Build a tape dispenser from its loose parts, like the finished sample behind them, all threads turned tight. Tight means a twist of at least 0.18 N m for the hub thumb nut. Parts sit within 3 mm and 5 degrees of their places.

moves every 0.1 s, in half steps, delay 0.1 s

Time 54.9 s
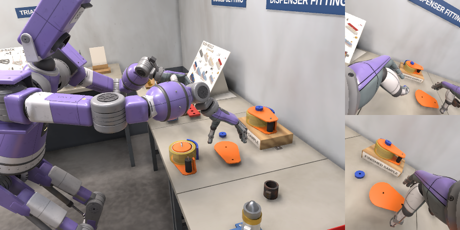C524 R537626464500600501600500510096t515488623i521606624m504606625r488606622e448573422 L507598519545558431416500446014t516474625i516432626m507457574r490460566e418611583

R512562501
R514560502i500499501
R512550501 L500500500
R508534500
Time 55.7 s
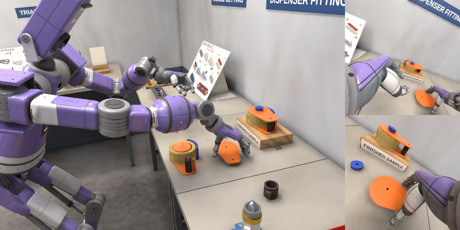C524 R540641464500600501600500510096t515491624i521603625m504603625r488603622e449581431 L507598519545558431416500446014t516474625i516432626m507457574r490460566e418611583

Rt500506501i500497500m500496500r500499500
Rt500511501i500491500m500491500r500493500
Rt500514500i500488500m500487500r500489500
Rt500511500i500489500m500487500r500490499
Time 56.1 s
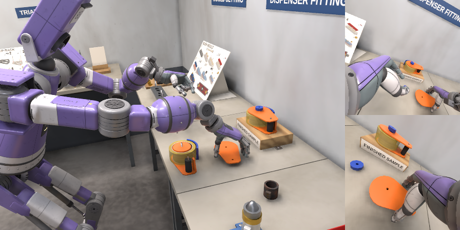C524 R540641464500600501600500510083t515499625i521596626m504597625r488599622e449582431 L507598519545558431416500446014t516474625i516432626m507457574r490460566e418611583

Rt500511500i500488500m500488500r500490499
Rt500501500i500501500m500488500r500489500
Rt500508500i500498500m500501500r500494500
Rt501518499i500495500m500502500
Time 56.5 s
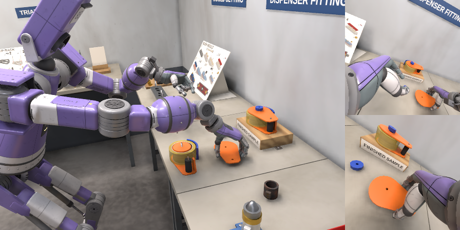C524 R540641464500600501600500510070t515503624i521590625m504585625r488585622e449582431 L507598519545558431416500446014t516474625i516432626m507457574r490460566e418611583

Rt501526498i500489500m500499499
Ri500487500m500494499
R500494500i500485500m500492499r500496500
R500468500
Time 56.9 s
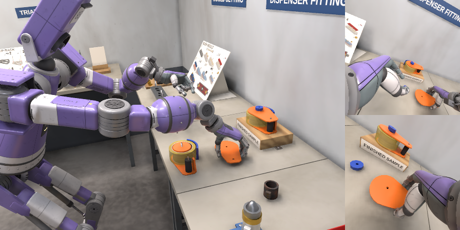C524 R540641464500600501600500510067t515508624i521591625m504589625r488586621e449582431 L507598519545558431416500446014t516474625i516432626m507457574r490460566e418611583

R496436499
R478416496501498498500r500496500e498452441
R455418491500496500500 Le501494504
R425442484500494500500
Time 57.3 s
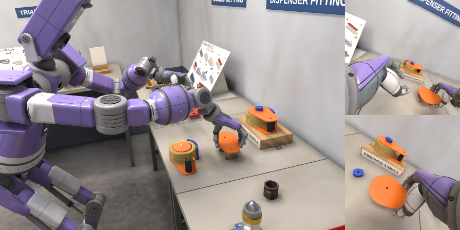C524 R538629464501600501599499510067t515507624i521591625m504588625r488584621e449576425 L507599519544557431416500446014t516474625i516432626m507457574r490460566e418611584

R405468483500492500500
R394490479499490502500
R391496481501490502500
R395502482501490502500e452496421
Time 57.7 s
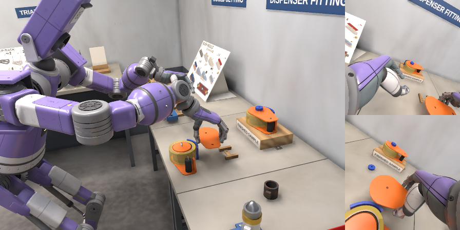C524 R518622460501600500599499516067t516507624i521591625m504588625r488584622e442571404 L507598519544557431416500446014t516474625i516432626m507457574r490460566e418610584

R405506483501492502500e458496438
R427514487501494502500t499522498
R448520491501494502500
R474516497499496502500
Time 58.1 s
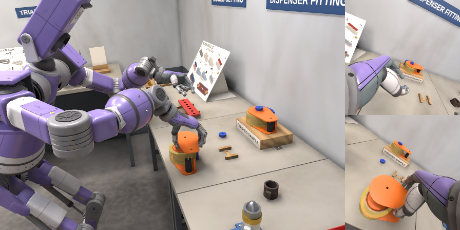C524 R501624457501600501598499521067t515507624i521591625m504588625r488584622e433571390 L507598519545558431416500446014t516474625i516432626m507457574r490460566e418610584

hold
R500502500499500502500
hold
hold
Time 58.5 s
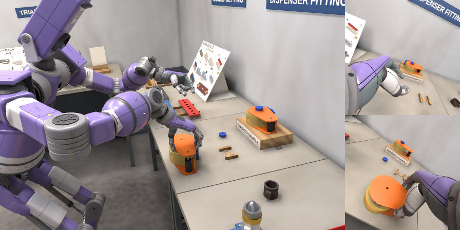C524 R499625456500600501598500522067t515507624i521591625m504588625r488584622e431572388 L507598519545558431416500446014t516474625i516432626m507457574r490460566e418610584

hold
R500502500
R500504500
R500508500
R500510500
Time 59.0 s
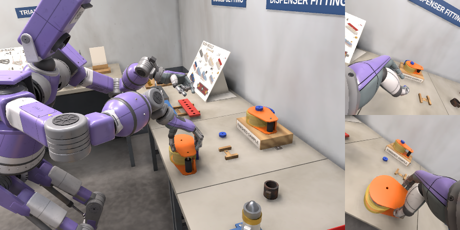C524 R499626456500600501598500522067t515507624i521591625m504588625r488584622e432572388 L507598519545558431416500446014t516474625i516432626m507457574r490460566e418610584

R499512502
R499512502
R500512500
R500510500
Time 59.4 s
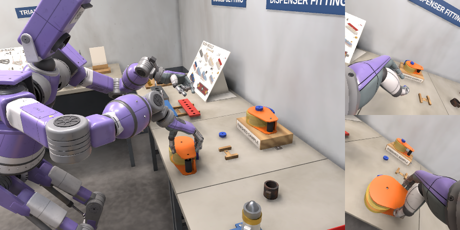C524 R499628456500600501598500522067t515507624i521591625m504588625r488584622e432573388 L507598519545558431416500446014t516474625i516432626m507457574r490460566e418610584

R500510500
R500510500
R500510500
R500512500
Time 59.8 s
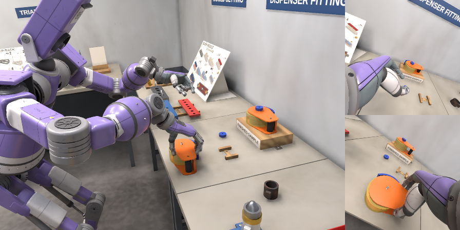C524 R499630456500600501598500522067t515507624i521590625m504588625r488584622e432575388 L507598519545558431416500446014t516474625i516432626m507457574r490460566e418610584

R500510500
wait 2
Rt501517499i500489501m500495500r500497500
Rt500506500i500496500m500498500r500499500
Rt500499500i500501500m500501500r500501500
Rt500499500i500501500m500501500r500502500
Rt500499500i500502500m500502500r500502500
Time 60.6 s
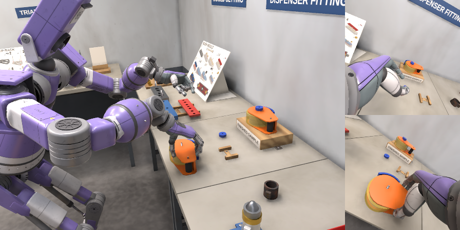C524 R499632456500600501598500522070t515505624i521592625m504588625r487585622e432575389 L507598519545558431416500446014t516474625i516432626m507457574r490460566e418610584

Rt500498500i500502500m500503500r500503500
Rt500493500i500505500m500506500r500507500
Rt500492500i500506500m500506500r500511500
Rt500494500i500503500m500505500
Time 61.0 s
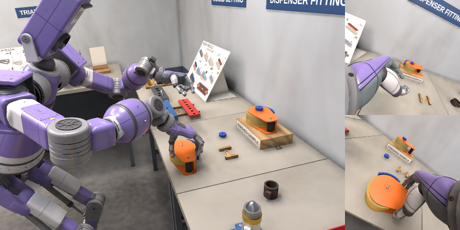C524 R499632456500600501598500522079t515501624i521596625m504593625r487590622e431575389 L507598519545558431416500446014t516474625i516432626m507457574r490460566e418610584

Rt500498500i500499500
R500494500
R498468499500502500500
R499440498502506499500e495470490
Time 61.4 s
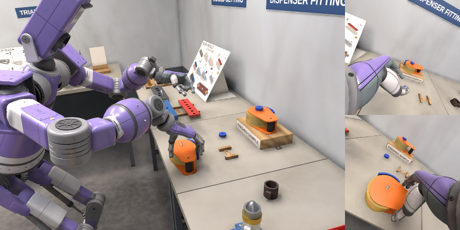C524 R499631456500600501598500522084t515497624i521596625m504597625r487597622e431575389 L507598519545558431416500446014t516474625i516432626m507457574r490460566e418610584

R495442490512514495500e485476481
R491466481521522492500
R486490477526526491500
R486498477526528491500 L502502499502500501500
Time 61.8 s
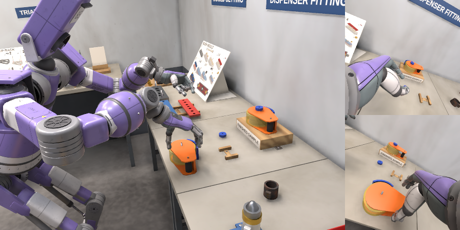C524 R498622454505599510599494511084t515497624i521596625m504597625r487597622e428572385 L507599519544558431416500446014t516474625i516432626m507457574r490460566e418610584

R485504479526528491500 L512508495510504503500
R487508480526528489500 L522516490517510505500
R487512480528530489500 L530524484525516507500
R487512480528530491500 L535530481529520507500
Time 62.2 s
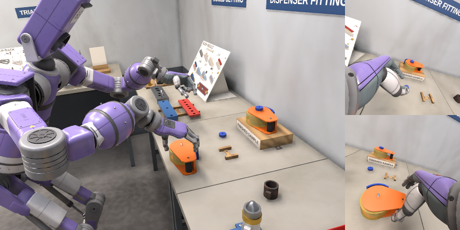C524 R495622450515595527599487489084t515497624i521596625m504597625r487597622e421576378 L510601518540564435414502450014t516474625i516432626m507457574r490460566e421609583

R485512479526528491500 L537530482531520507500
R485512479526526491500 L539530482533518508500
R485514481526528491500 L537530480533518510500
R487512480526528489500e470516487 L537532480533518510500
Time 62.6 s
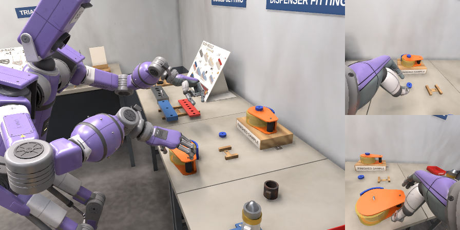C524 R493624446528587540593486467084t515497624i521596625m504597625r487597622e413581374 L517608514527580446407507463014t516474625i516432626m507457574r490460566e429604578

R487514482526528489500 L537532480533520510500
R487514482526528491500 L537532480531520507500
R485514481526530491500 L540534478531520507500
R487514482526528489500 L538534478531518507500
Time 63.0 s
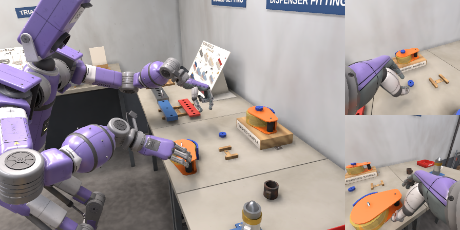C524 R491627443543577548583487446084t515497624i521596625m504597625r487597622e407585372 L525615511515592463403507479014t516474625i516432626m507457574r490460566e437599570

R487516482526528489500 L538532478533518508500
R486516483526528491500 L537532480533518508500
R484518483526528491500 L535532479531518507500
R486522483526528491500 L535532479531518507500
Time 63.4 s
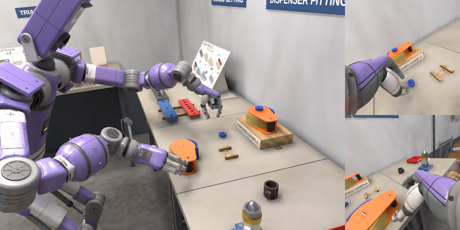C524 R488629439558564551570493429084t515497624i521596625m504597625r487597622e403590371 L532623508505599484400504493014t516474625i516432626m507457574r490460566e445594559

R489530486519522491500e493520504 L528526483526514505500
R494534492512512495500e498516506 L520518489518510503500
R497524497505506497500 L510510495510506503500
R498510499502502501500
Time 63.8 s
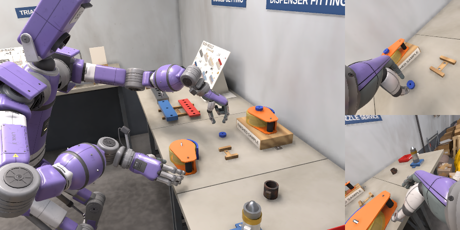C524 R487635437567555550560500420084t515497624i521596625m504597625r487597622e401594372 L537628505500600500400500503014t516474625i516432626m507457574r490460566e449589547

hold
L500500500
hold
Rt500499500i499502500m500494500r500498500
Rt500496500i497505500m500475493r500482498
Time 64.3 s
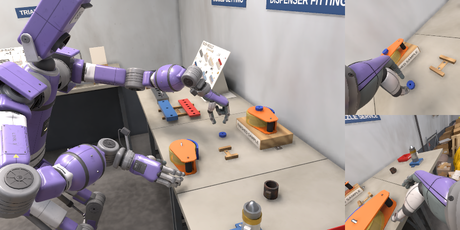C524 R487635437567555550559500419084t515497624i521596625m504597625r487597622e401595372 L537628505500600500400500504014t516474625i516432626m507457574r490460566e450589546

Rt500493499i495507499m501454473r501454481
Rt500492499i495507499m502456457r502447456
Rm502474459r502465450
Rm501492476r502488465
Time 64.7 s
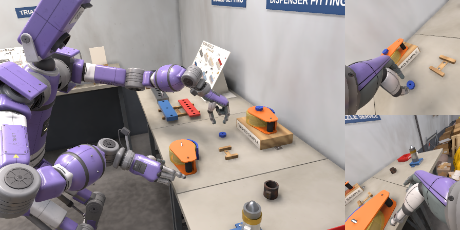C524 R487635437567555550559500419072t515489623i516605624m505547591r489544591e401595372 L537628505500600500400500504014t516474625i516432626m507457574r490460566e450589546

Rm501498491
Rm500499497r500500495
Rr500500498
Lt499501500i499499500
Lt499508501i500490501m499499509
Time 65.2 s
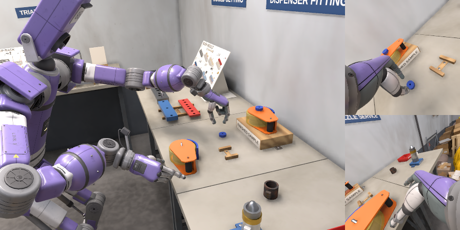C524 R487635437567555550559500419071t515488623i515604624m506543575r490540567e401595372 L537628505500600500400500504014t516474625i516432626m507457574r490460566e450589546

Lt499521502i500477502m498491530
Lt500532499i504469499m497466546
Lt501530497i506475497m500446540
Li506484496m502449521
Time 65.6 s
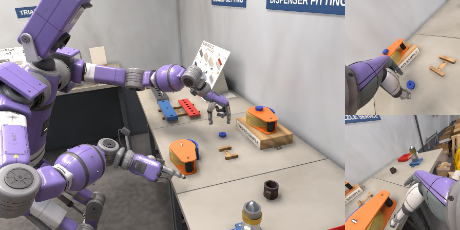C524 R487635437567555550559500419071t515488623i515604624m506543575r490540566e401595372 L537628505500600500400500504049t514493626i516410628m505448605r490460566e450589546

Lt500509498i505493498m503467504
Li503497499m501485499
hold
Lm500498500
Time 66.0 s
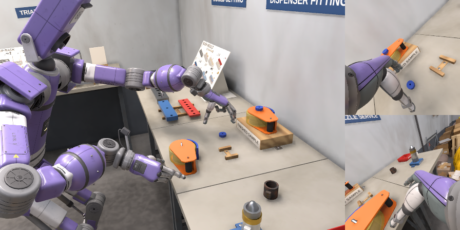C524 R487635437567555550559500419071t515488623i515604624m506543575r490540566e401595372 L537628505500600500400500504096t515512623i523395624m506396625r490460566e450589546

hold
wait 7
R505502504t500507502i500498501 L502504501t500494501i500506501m500503500
R508506507t500512501i500492501 L502510501t500488501i500512501m500508500
R512508508t500516501i500488501 L502514501t500485501i500516501m500512500
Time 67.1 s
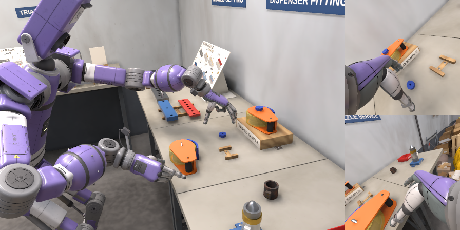C524 R487635437567555550559500419067t515491624i515603625m506543575r490540566e401595372 L537628505500600500400500504096t515509624i524398625m506395625r490460566e450589546

R514510508t500512500i500488500 L502514499t500487500i500513500m500512500
R516510511t500511500i500489500 L504516499t500487500i500513500m500512500
R515510513t500512500i500489500 L504518501t500487500i500512500m500512500
R518510511t500513500i500488500 L504520501t500493500i500506500m500512500
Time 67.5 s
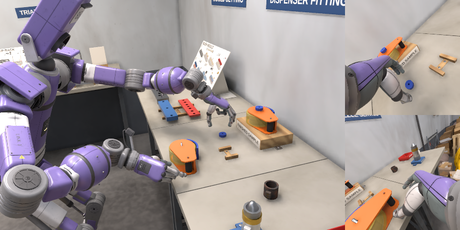C524 R490638439567555550559500419043t515507625i515587626m506543575r490540566e403598374 L538631505500600500400500504063t515492624i524416625m506411625r490460566e450590545

R518510511t500511500i500489500 L504520499t500495500i500504500m500506500
R518510511t500509500i500489500 L504520499t500496500m500501500
R517508513t500501500i500497500m500500499r500500499 L504520499t500499500m500502500
R516506511t501508498i501490498m500500497r500500498 L504518501t500499500i500501500
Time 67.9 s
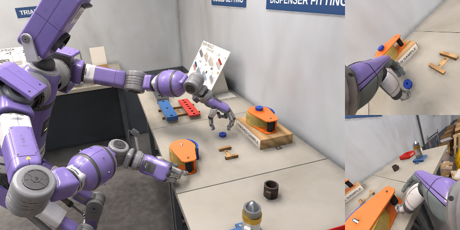C524 R494640442567555550559500419023t515520625i515573626m506543575r490540566e406600377 L539635505500600500400500504049t515484624i524422625m506418625r490460566e449591544

R514504510t501501500i500498500m500501500r500500499 L504518499t500495500i500504500m500505500r500500499
R512504508t500503499i500495499 L504516499t500501500i501500500m501500500r500500501
R510504509t501509498i501490498m500500499r500500498 L504516501t500501500i500499500m500501500r500500501
R508502507t500501500i500499500m500500501r500500501e500514508 L502512501i500498500
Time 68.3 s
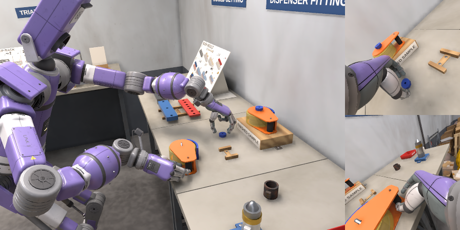C524 R496640444567555550559500419017t515524624i516568625m506544574r490540565e408602379 L540639505500600500400500504045t515483624i524423625m507421625r490460566e449592542

R509502505t500506499i500495499m500500499r500500499e498514508 L502510501
R508502507t499495502i499507502m500500501r500500502 L502508499r500500499
R508500507 L502510499
R509500505i499506501m500500501 L502510501
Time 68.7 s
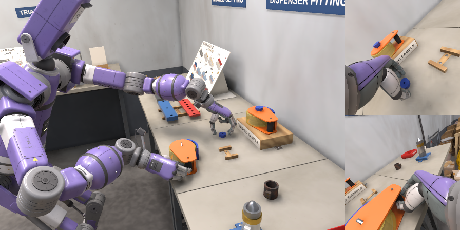C524 R498641445567555550559500420013t515527624i516567625m506544573r490540565e409604381 L540641505500600500400500504047t515484624i524422625m506422625r490460566e449592541

R509500505t500498500 L502508501
R507502506 L502506501
R507502506 L502506501
L500504500
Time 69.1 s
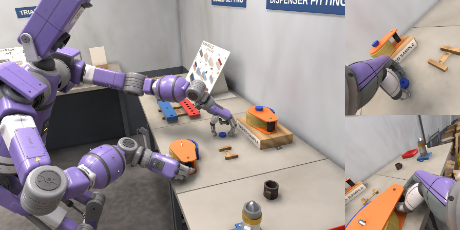C524 R500641446567555550559500419018t515523624i515570625m506544574r490540566e410605382 L541643505500600500400500504047t515484624i524422625m506422625r490460566e449592540

hold
hold
hold
Rt500505500i500495500 Lt500495500i500505500m500505500
hold
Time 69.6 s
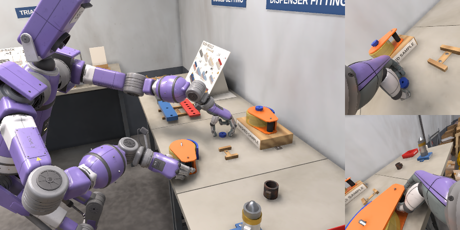C524 R500641447567555550559500419019t515523624i515570625m506544574r490540566e411605383 L541643505500600500400500504047t515484624i524422625m506422625r490460566e449593540

Rt500505500i500495500 Lt500495500m500505500
Rt500504500i500495500 Lt500496500i500505500m500505500
Rt500504500i500495500 Lt500496500m500505500
Rt500499500i500494500 Lt500496500i500504500m500505500
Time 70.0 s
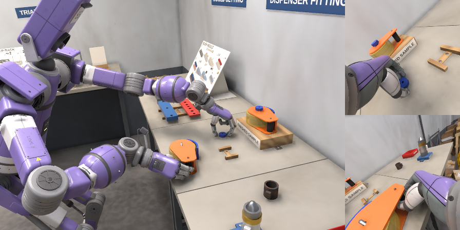C524 R500641447567555550559500419010t515529624i515564626m506544574r490540566e411605383 L541643505500600500400500504034t515478624i524429625m506429625r490460566e449593540

Rt500504499i500495499 Lt500496500i500504500m500505500
Rt501513496i502487495m500500498r500500498 Lt500496500i500504500m500505500
Rt502523492i503481492m500500497r500500497 Lt500495500i500504500m500505500
Rt503524492i504480492m500500497 Lt500501500i500505500m500499500
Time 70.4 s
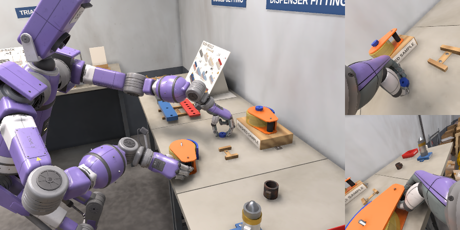C524 R500641446567555550559500419008t515529624i515561625m506544573r490540565e411605383 L541643505500600500400500504027t515475625i524433625m506434626r490460566e449593540

Ri504480492m500500497r500500497 Lt500495499i500501500m500502499
Rm500500497r500500497 Lt501486496i499505498m500506497r500500498
Ri502479492m500500497 Lt502477493i499508497m500510496r500500497
Rm500500497r500500497 Lt501483495i499507498m500508497r500500497
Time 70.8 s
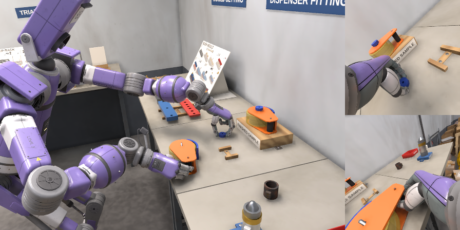C524 R500641447567555550559500419007t515530624i517562625m506544569r490540561e411605383 L541643505500600500400500504024t515474624i524434625m506434625r490460565e449593540

L500484500i499508498r500500497
Rm500500497r500501497 L500456500t501485496m499509497r500500497
L497426497e509470519
L490412491500498500500t502485496r500500497e508464521
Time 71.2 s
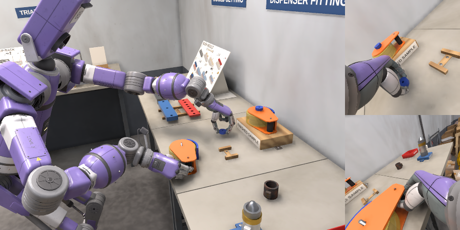C524 R500641446567555550559500419007t515530624i515562625m506544566r490541558e411605383 L541637505500600500400500504023t515473624i524434625m506435625r490460561e450591541

Rm500500497r500501499 L473414478500494500500
L449434460500490500500
L429460444500488500500t501483496r500499498
Rm500501499r500501499 L422484438500486500500t501481495i498510497m500509497
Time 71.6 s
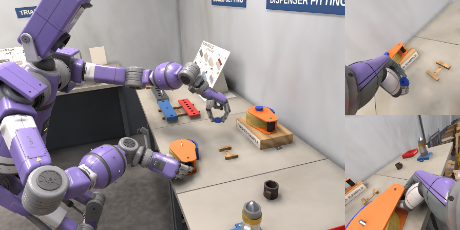C524 R500641446567555550559500419007t515530624i515562625m507544563r490542557e411605383 L533622499501600500400501499023t516473624i524434625m506435625r490460558e451587545

L419496437499486502500t502479494i498511497m500510496
L417500434499486502500t502478493m500511496r500499499
L417502434499486502500
L418502432502486501500r500499499e498512464
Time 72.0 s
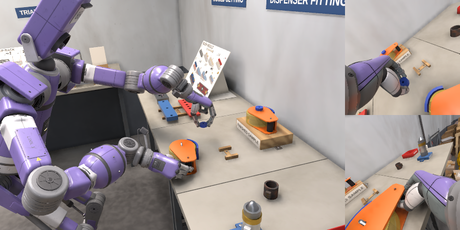C524 R500641447567555550559500419008t515530624i515562625m507545562r490543556e411605383 L517620486501600500401501489023t515473624i524435625m506435625r490458557e449591544

L421504435502486501500e499510460
L424504438499486502500e498508456
L437510450499488502500e499500466
L456514464e504488480
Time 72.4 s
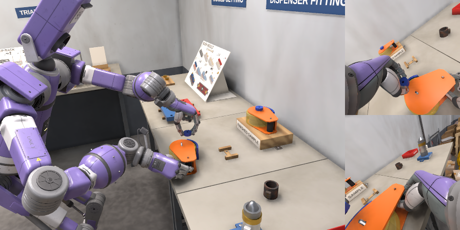C524 R500641446567555550559500419008t515530624i515562625m507545562r490543556e411605383 L501621473501600500402501479023t515473624i524434625m506435625r490458556e449594536

L475518480501496502500e503492490
L488510490499498502500e501496496
hold
hold
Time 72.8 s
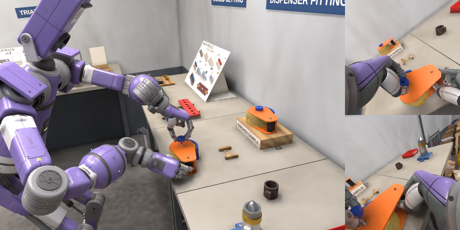C524 R500641446567555550559500419008t515530624i515562625m507545562r490543556e411605383 L496624469500600500403500476023t515473624i524434625m506435625r490458556e449592533

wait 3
L500502500
L500504500
L499508502
L499510502
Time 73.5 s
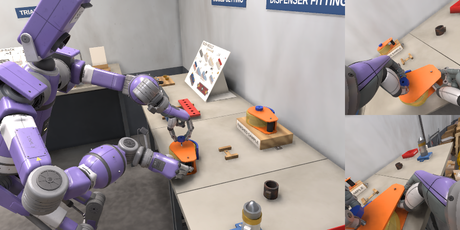C524 R500641446567555550559500419008t515530624i515562625m507545562r490543556e411605383 L496624469500600500403500476023t515473624i524434625m506435625r490458556e449592533

L500510500
L500510500
L500510500
L500510500
